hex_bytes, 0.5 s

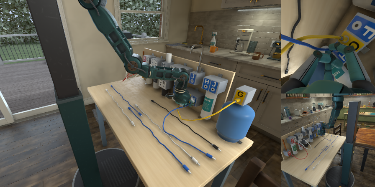R 304 477 750, 56 75 34, 65 -66 38, 17, tips 0 29 107, 9 5 149, -9 5 149. Base. Camera 579, 0 46 89, 100 0 0

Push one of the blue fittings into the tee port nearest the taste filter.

81A818821800800800D8F800800800800800800800800800800800800
